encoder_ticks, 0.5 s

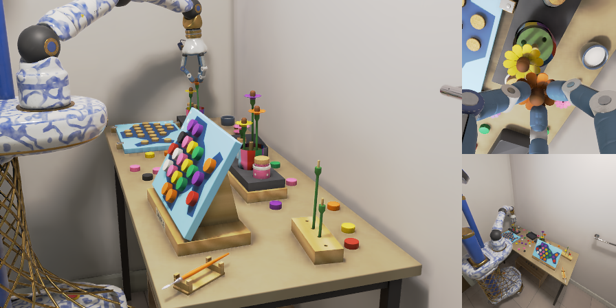R joints -40 59 -11 49 7 70 39, 584 358 194, 6 -2 -100, 99 -11 6, 18, tips 0 -18 146, 15 8 146, -14 8 146. Torso joints 570. Base. Camera 145 -1608 535, 26 92 -30, 96 -28 -1
1593,2724,1924,2609,2127,2843,2489,18,0,-18,146,15,8,146,-14,8,146,570,0,0,2048

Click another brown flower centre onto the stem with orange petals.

1593,2724,1924,2609,2127,2843,2489,20,0,-19,146,16,9,147,-15,8,146,570,0,0,2048
